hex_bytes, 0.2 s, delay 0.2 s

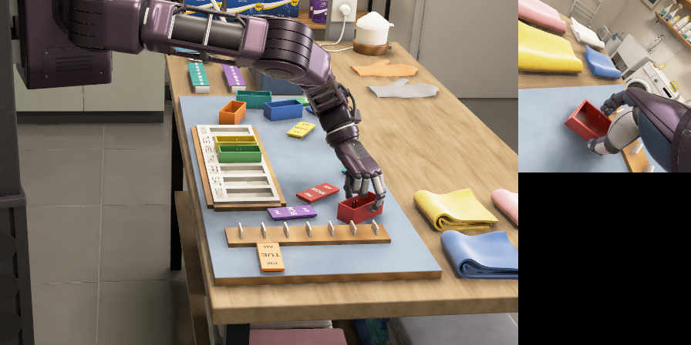R 236 715 1497, 0 100 0, 69 0 -72, 50, tips 13 8 104, 20 71 106, 6 71 106, -9 34 55, -18 33 50. Base. Camera 773, 2 41 91, 100 -5 0

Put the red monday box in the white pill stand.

800800800800800800A5980089B80080076E8007F3764800800800800800800800800800800
